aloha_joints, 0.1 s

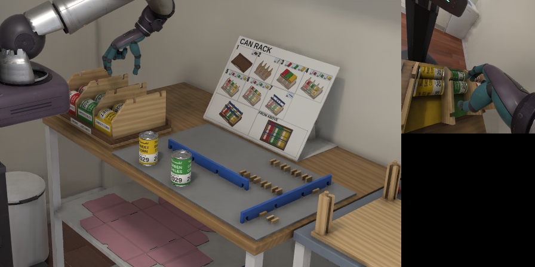R joints 17 66 56 78 -17 81 -118, 470 179 1004, -6 3 -100, -88 47 7, 64, tips 15 7 124, 23 86 126, 7 86 125, -10 41 66, -21 39 60. Torso joints 795. Base. Camera -618 -1530 1662, 59 71 -39, 78 -63 4
[0.299, 1.154, 0.971, 1.362, -0.297, 1.419, -2.063, 0.67, 0.015, 0.007, 0.124, 0.023, 0.086, 0.126, 0.007, 0.086, 0.125, -0.010, 0.041, 0.066, -0.021, 0.039, 0.060, 0.795, 0.000, 0.000, 0.000]

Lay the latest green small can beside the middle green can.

[0.549, 1.064, 0.960, 1.573, -0.225, 1.240, -1.985, 0.67, 0.015, 0.007, 0.124, 0.023, 0.086, 0.126, 0.007, 0.086, 0.126, -0.010, 0.041, 0.066, -0.022, 0.039, 0.059, 0.795, 0.000, 0.000, 0.000]
